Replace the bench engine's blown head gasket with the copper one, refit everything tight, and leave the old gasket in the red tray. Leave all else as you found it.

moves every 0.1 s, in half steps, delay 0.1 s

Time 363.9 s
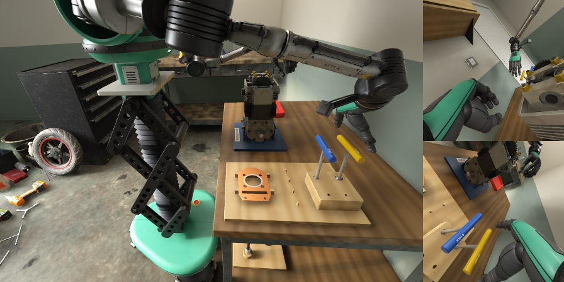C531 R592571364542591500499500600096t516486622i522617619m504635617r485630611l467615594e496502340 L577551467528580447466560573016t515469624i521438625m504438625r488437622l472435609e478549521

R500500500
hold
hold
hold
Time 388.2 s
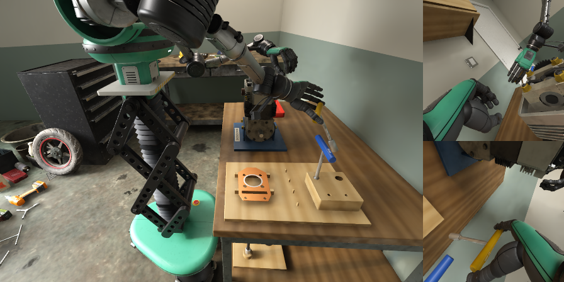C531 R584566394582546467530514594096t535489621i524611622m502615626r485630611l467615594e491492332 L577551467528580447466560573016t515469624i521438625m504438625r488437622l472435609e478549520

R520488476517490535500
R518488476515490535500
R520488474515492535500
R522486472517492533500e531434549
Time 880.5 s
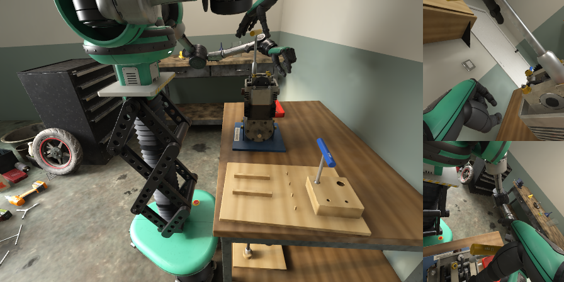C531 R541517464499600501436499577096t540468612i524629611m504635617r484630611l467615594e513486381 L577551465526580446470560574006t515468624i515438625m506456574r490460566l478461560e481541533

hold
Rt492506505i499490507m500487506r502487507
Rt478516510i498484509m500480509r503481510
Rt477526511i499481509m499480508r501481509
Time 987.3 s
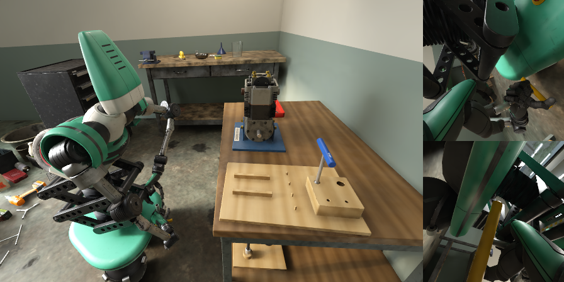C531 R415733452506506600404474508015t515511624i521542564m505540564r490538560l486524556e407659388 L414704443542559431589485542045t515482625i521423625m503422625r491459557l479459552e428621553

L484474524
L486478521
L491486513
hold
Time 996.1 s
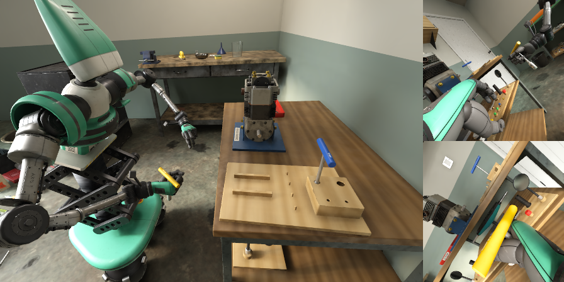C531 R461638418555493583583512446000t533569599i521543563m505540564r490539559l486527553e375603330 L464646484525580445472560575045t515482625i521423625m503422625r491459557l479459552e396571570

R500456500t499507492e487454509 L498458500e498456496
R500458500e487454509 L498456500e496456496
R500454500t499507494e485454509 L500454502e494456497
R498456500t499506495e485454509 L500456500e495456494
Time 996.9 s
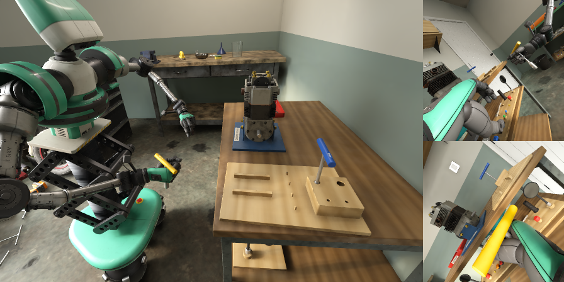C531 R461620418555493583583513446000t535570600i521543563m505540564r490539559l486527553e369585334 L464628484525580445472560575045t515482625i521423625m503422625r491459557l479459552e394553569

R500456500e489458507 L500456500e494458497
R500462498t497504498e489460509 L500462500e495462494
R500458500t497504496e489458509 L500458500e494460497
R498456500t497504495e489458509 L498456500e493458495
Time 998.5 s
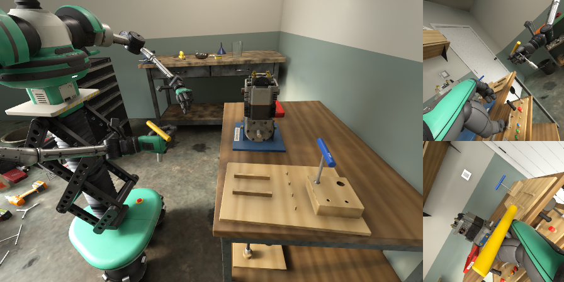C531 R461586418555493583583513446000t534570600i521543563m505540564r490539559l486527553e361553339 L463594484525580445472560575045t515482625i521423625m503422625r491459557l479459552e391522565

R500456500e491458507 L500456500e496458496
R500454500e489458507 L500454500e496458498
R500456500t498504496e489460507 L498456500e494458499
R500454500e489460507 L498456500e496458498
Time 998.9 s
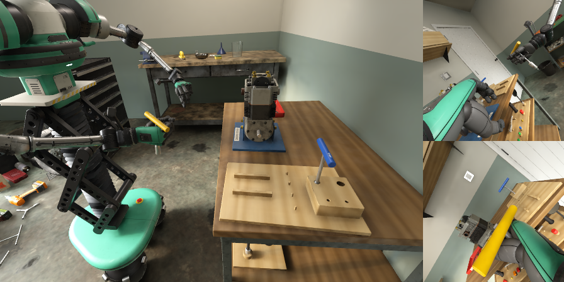C531 R461577418555494583583513446000t535570600i521543563m505540564r490539559l486527553e359545341 L463585484525580446472560575045t515482625i521423625m503422625r491459557l479459552e390514565

R498456500t497503495e489462507 L500456500e496460498
R498458500500500502500e489464509 L500458500e496462498
R500464500t497503495e491466511 L500464500e496464496
R500472500e493468513 L498472500e497468494
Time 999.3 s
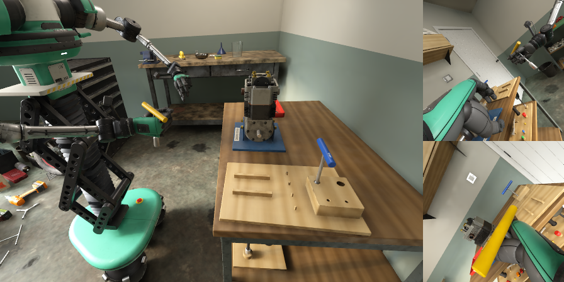C531 R461568418555494583583514446000t534569598i521543563m505540564r490539559l486527553e356536343 L463576484525580445472560575045t515482625i521423625m503422625r491459557l479459552e389504564

R500480500e493478511 L500478500e498478496
R500486500e491490509 L500488500e496488498
Rt498505497e491502507 Le496498500
R500496498500500500500t498505498 L500496500
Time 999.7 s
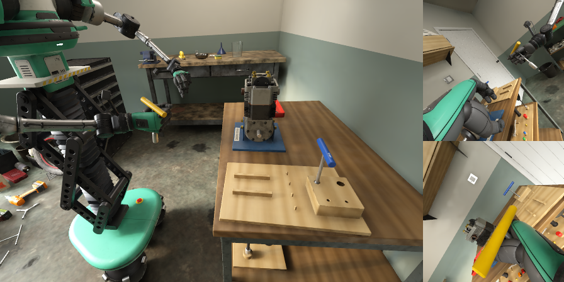C531 R461565418555494583583514446000t533569598i521542563m505540564r490539559l486527553e354533345 L463573484525580445472560575045t515482625i521423625m503422625r491459557l479459552e389501563

hold
Rt499506498
hold
hold
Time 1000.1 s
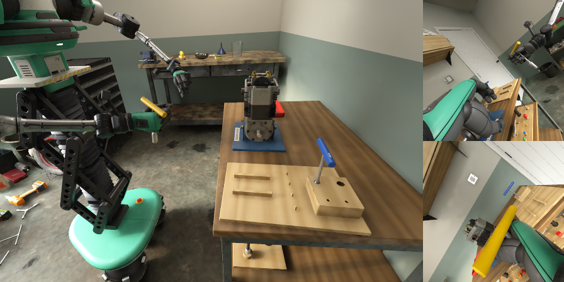C531 R461565418555494583583514446000t534569601i521543563m505540564r490539559l486527553e354533345 L463573484525580445472560575045t515482625i521423625m503422625r491459557l479459552e388501563

R500500500e492510505 L500500500
R500514502t498505495e474534519 L500514500e490524501
R498532502t497505494e461562530 L498532500e486548501
R498542500t497504495e459576534 L496544500500500502500e484562504
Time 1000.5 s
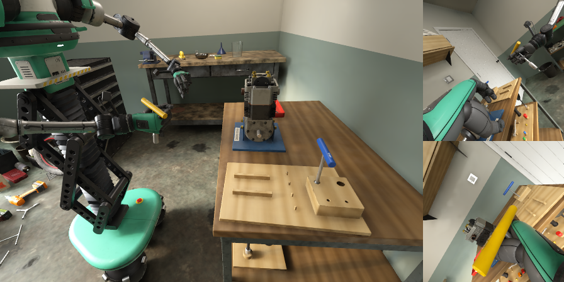C531 R461567418555494583583514446000t534570601i521543563m505540564r490539559l486527553e352536346 L463575484525580446472560575045t515482625i521423625m503422625r491459557l479459552e388503563

R500540500t497503495e463574532 L500540500e486560503
R502526500e469558531 L502526500e488544503
Rt497503495e476532526 Le490522503
R500496498t498503496 L500496500
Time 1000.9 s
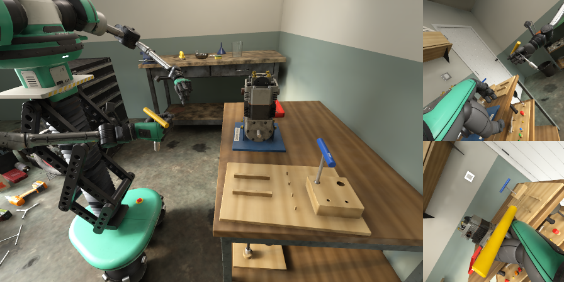C531 R461575418555494583583514446000t533569598i521543563m505540564r490539559l486527553e344551354 L463583484524580446471560575045t515482625i521423625m503422625r491459557l479459552e385516564

hold
Rt499504497
Rt499505497
Rt499506497
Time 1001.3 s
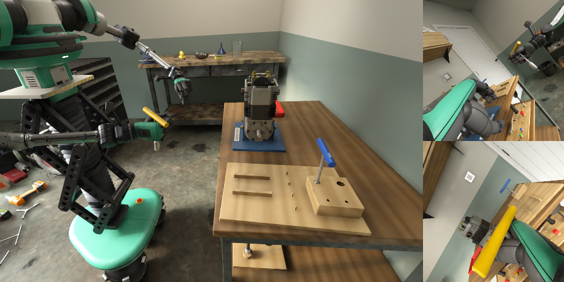C531 R461574418555494583583514446000t534569598i521542563m505540564r490539559l486527553e344550354 L463582484524580445471560575045t515482625i521423625m503422625r491459557l479459552e385515564

Rt499506498
Le504492502
hold
R496492498496494498500t499505497 L495498494494496505500
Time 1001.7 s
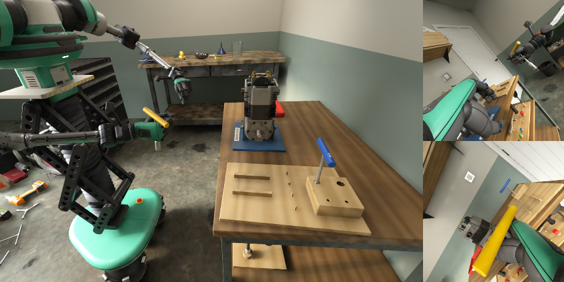C531 R461574418555494583583514446000t534570600i521543563m505540564r490539559l486527553e344550354 L463582484524580446471560575045t515482625i521423625m503422625r491459557l479459552e385515564

R487478495493484493500t498505496 L486498483485490513500
R481468488491476489500t498504495 L479498472476486520500
R479464486491472487500 L474496464470482525500
R479462486491470487500t497503495 L472496462468482527500
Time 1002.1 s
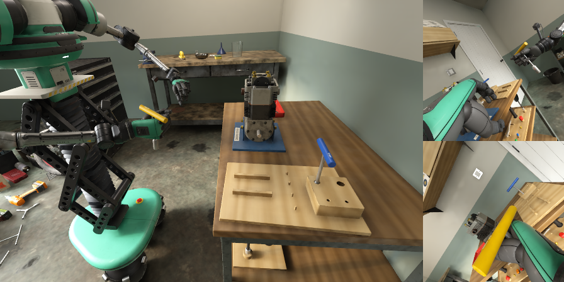C531 R458569417543495590590506457000t534570600i521543563m505540564r490539559l486527553e349542342 L460582479520575436457565563045t515482625i521423625m503422625r491459557l479459552e383517563

R479462488491470487500t497503495 L472496462468482527500
R477462488491470487500 L472498464468482527500
R477462488491470487500 L472498462468480527500
R479462488489470487500 L472498462468480527500
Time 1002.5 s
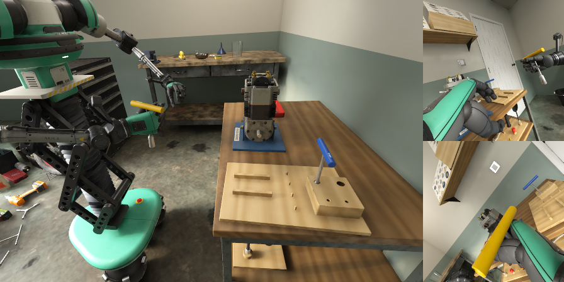C531 R452562415524497597597494476000t533569598i521542563m505540564r490539559l486527553e356529332 L454581471515563424438566542045t515482625i521423625m503422625r491459557l479459552e379522563

R479464488491472489500t498504497 L470498461466482527500
R483472492493478491500t498504498 L470498463466482527500
Rt499505498 L470498463468482527500
R498494500498496498500t499505498 L470498463468480527500
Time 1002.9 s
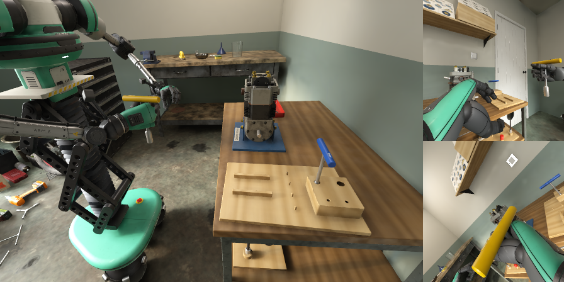C531 R449557413509501600599487491000t534569599i521542563m505540564r490539559l486527553e359521328 L448580463515547413421559519045t515482625i521423625m503422625r491459557l479459552e373529560

Rt499505498 L470498461468480527500e466538479
L470498461468482527500e464538477
L470498461468482525500e459540474
Rt498505496 L470500461468482527500
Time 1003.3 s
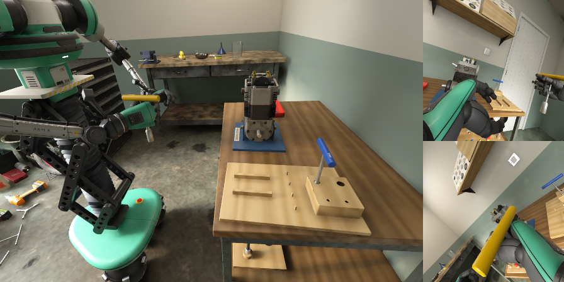C531 R449557413509501600599487491000t534569601i521543563m505540564r490539559l486527553e359521328 L443579455519531407411545496045t515482625i521423625m503422625r491459557l479459552e366537556

Rt498505495 L470500461468480527500
R500498500498500500500t498505494 L468498459468482527500
Rt497505494 L468498459468482527500
Rt497504494 L468498455468482527500
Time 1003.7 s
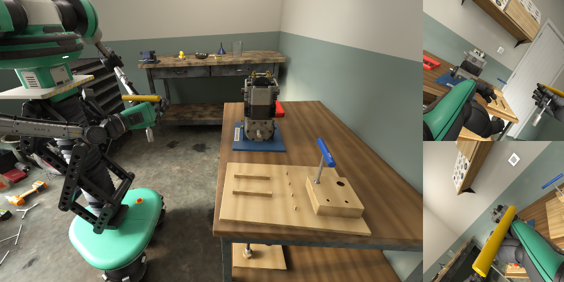C531 R449557413509501600599487491000t534570599i521543563m505540564r490539559l486527553e359521328 L437578447527514405406524477045t515482625i521423625m503422625r491459557l479459552e355545548

L467500447470482527500
L467504433474484523500
L472510416480488518500
Rt498504497 L477516406487492511500
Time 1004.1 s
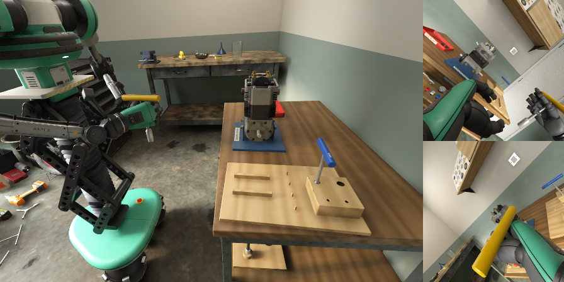C531 R449557413509502600599487491000t533569598i521543563m505540564r490539559l486527553e359521328 L432578437535503406407505465045t515482625i521423625m503422625r491459557l479459552e347551538

L483518403
Rt498504498 L486516415
Rt499504498 L490512433
Rt499505498 L492508457
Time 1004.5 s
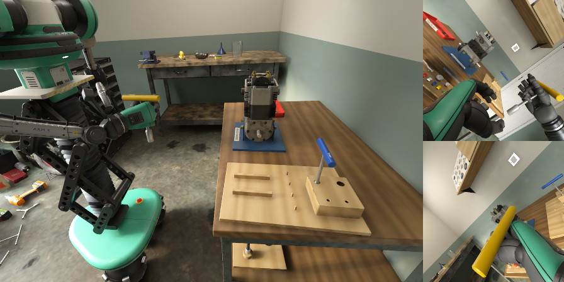C531 R449557413509501600599487491000t534569599i521543563m505540564r490539559l486527553e359521328 L428581417538500407407500462045t515482625i521423625m503422625r491459557l479459552e344558519

Rt499505498
hold
hold
L500500500
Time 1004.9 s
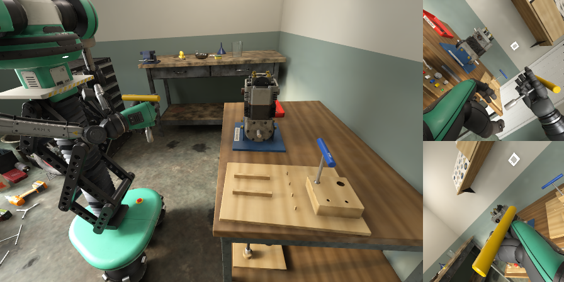C531 R449557413509501600599487491000t534569601i521543563m505540564r490539559l486527553e359521328 L428582415538500407407500462045t515482625i521423625m503422625r491459557l479459552e344559517

Rt498504495
hold
Rt497504494 B501500500
B505500500
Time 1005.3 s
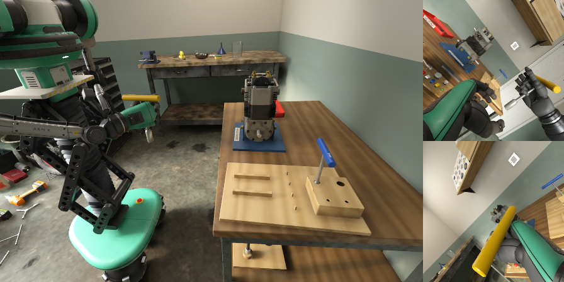C531 R449557413509501600599487491000t534569599i521543563m505540564r490539559l486527553e359521328 L428582415538500407407500462045t515482625i521423625m503422625r491459557l479459552e344559517

Rt497504495 B510500500
B516500500
B521500501
Rt498504497 B527500501
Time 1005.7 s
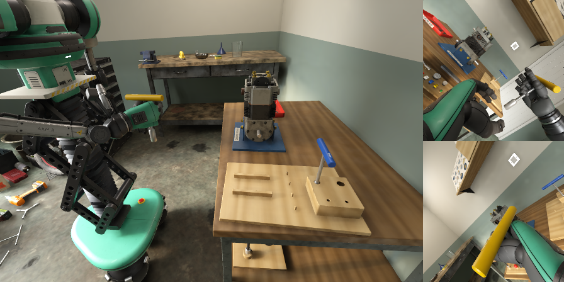C531 R454556413509501600599487491000t533569598i521542563m505540564r490539559l486527553e365521328 L433582415538500407407500462045t515482625i521423625m503422625r491459557l479459552e350559516

B532500501
Rt499505498 B536500501
B540500501
Rt499505498 B543500501
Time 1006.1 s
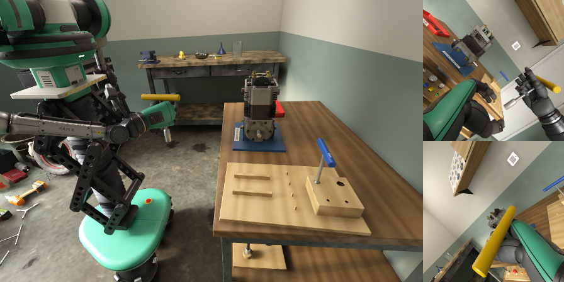C531 R468556412509501600599487492000t534569600i521543563m505540564r490539559l486527553e379521326 L447582413538500407407500462045t515482625i521423625m503422625r491459557l479459552e363559515

B546500501
B548500501
B550499501
B551499502
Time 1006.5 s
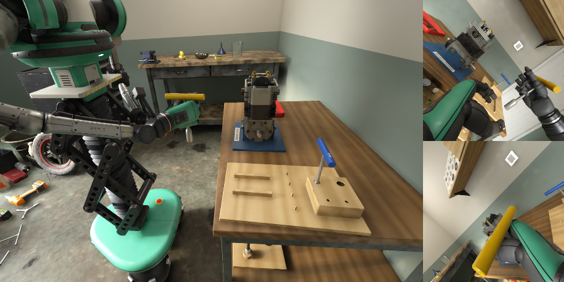C531 R487556410508502600599487492000t534569601i521543563m505540564r490539559l486527553e398521325 L467582412538500408408500462045t515482625i521423625m503422625r491459557l479459552e382559513

Rt498504495 B551500502
B551500502
Rt497503495 B550500501
Rt497503495 B549500501
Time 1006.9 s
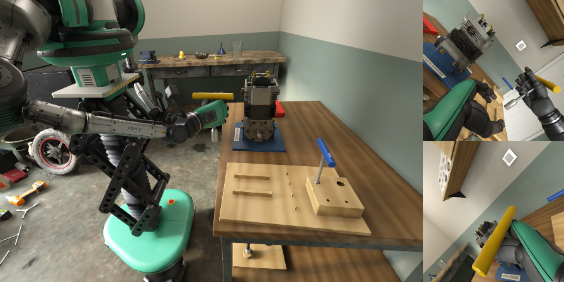C531 R505557409508501600599487492000t534569599i521543563m505540564r490539559l486527553e414521323 L485582410539500408408500461045t515482625i521423625m503422625r491459557l479459552e397559511

B547500501
B544500501
B540500501
Rt499505497 B536500501
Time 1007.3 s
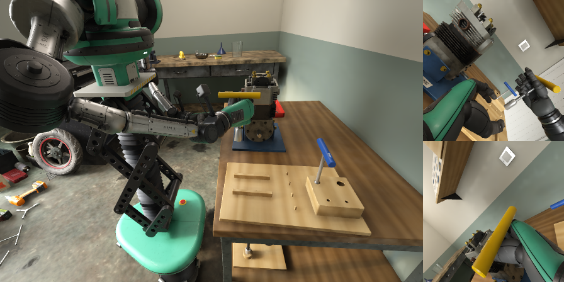C531 R524557408508501600599487493000t533569598i521542563m505540564r490539559l486527553e433521322 L503582409539500408408500461045t515482625i521423625m503422625r491459557l479459552e416559510

B532500501
Rt499506498 B528500501
Rt499505498 B523500501
Rt499505498 B517499501
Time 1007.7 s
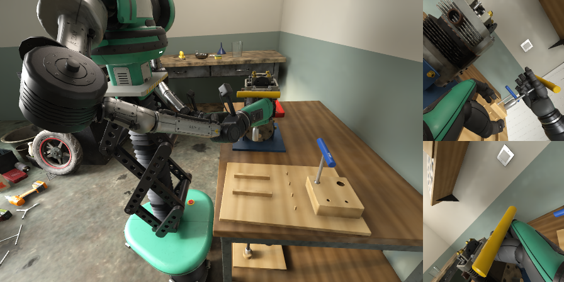C531 R538557407507501600599487493000t534570600i521543563m505540564r490539559l486527553e449521320 L517582408539500408408500461045t515482625i521423625m503422625r491459557l479459552e431559508

Rt499505498 B511500500
B506500500
Rt498504496
Rt497504495
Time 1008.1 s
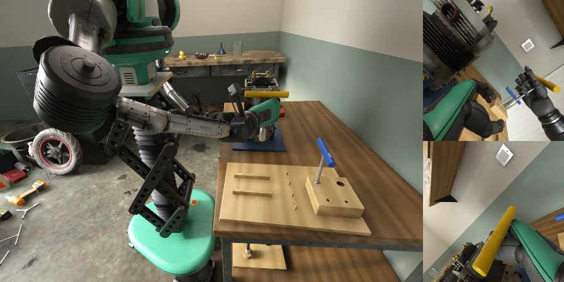C531 R541557407507501600599487493000t535569601i521543563m505540564r490539559l486527553e452521320 L520582408539500408408500461045t515482625i521423625m503422625r491459557l479459552e434559508

Rt497503495
Rt497502496
Rt497502496
Rt497503495
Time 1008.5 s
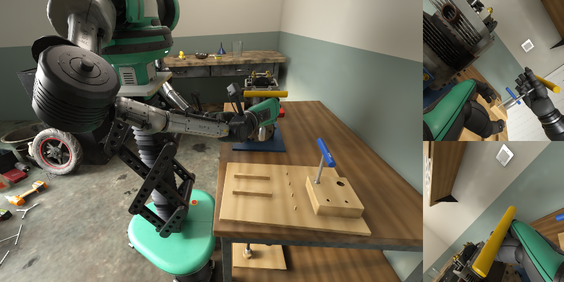C531 R540557407507501600599487493000t533569599i521542563m505540564r490539559l486527553e452521320 L520582408539500408408500461045t515482625i521423625m503422625r491459557l479459552e434559508

hold
Rt498504496
Rt499505497
Rt499506497
